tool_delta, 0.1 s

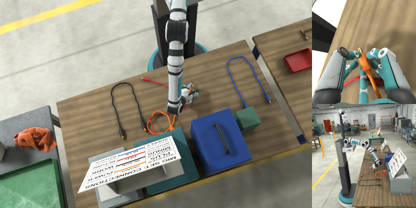R 58 1461 587, 36 67 65, -33 74 -59, 32, tips 0 -25 145, 22 -7 144, 15 19 145, -15 18 145, -23 -7 144. Base. Camera 1490, -9 94 33, 99 10 0

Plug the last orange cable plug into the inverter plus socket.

R500500501500500500478t500512494i484505492m488485490r512486491l516505492 B500500500
